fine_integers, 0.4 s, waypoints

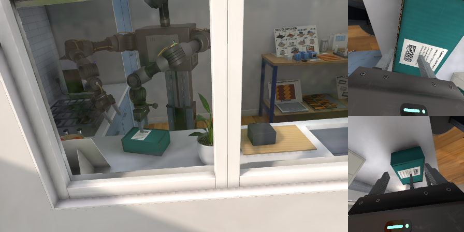R 539 -170 182, -1 42 -91, -100 -1 0, 91. L 495 -18 107, -6 0 -100, 100 0 -6, 64. Base. Camera 1636 615 779, -84 -33 -43, -32 94 -9
53945,-17029,18151,-19938,19694,4488,9127,49530,-1843,10660,-21930,-21908,618,6400,0,0,0

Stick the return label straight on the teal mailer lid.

53915,-17037,18163,-19941,19698,4485,9126,50160,-1770,10748,-22003,-21982,495,6400,11,0,-1
